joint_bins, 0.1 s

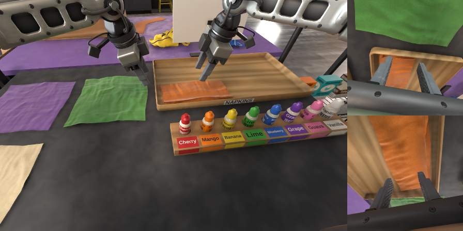R joints 101 40 -98 83 -77 73 -49, 544 -163 96, 16 26 -95, -99 0 -16, 51. L joints 97 20 -92 76 -83 74 -36, 545 23 96, 16 -26 -95, 99 0 17, 51. Torso joints 295. Base. Head -8 48. Camera 118 -11 366, 66 -9 -74, -14 -99 0

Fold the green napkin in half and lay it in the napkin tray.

127 118 129 121 129 129 132 108 127 134 129 126 131 132 121 108 128 128 128 128 128 128
